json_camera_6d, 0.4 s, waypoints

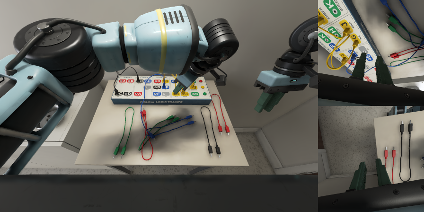R 350 6 373, 3 80 60, -100 8 -5, 22. L 77 -70 443, -27 37 89, -63 63 -45, 22. Base. Head 0 54. Camera 1263, 0 -59 -81
{"right": {"position": [0.350, 0.006, 0.373], "rotation": [0.088, 0.596, -0.798, -0.996, 0.079, -0.051], "gripper": 0.022}, "left": {"position": [0.077, -0.070, 0.443], "rotation": [0.731, 0.680, -0.058, -0.626, 0.634, -0.454], "gripper": 0.022}, "base": [0.000, 0.000, 0.000], "head": [0.001, 0.942]}

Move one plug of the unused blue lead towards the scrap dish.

{"right": {"position": [0.350, 0.006, 0.373], "rotation": [0.088, 0.596, -0.798, -0.996, 0.079, -0.051], "gripper": 0.022}, "left": {"position": [0.111, -0.025, 0.421], "rotation": [0.944, 0.329, 0.023, -0.259, 0.784, -0.565], "gripper": 0.022}, "base": [0.000, 0.000, 0.000], "head": [0.000, 0.941]}
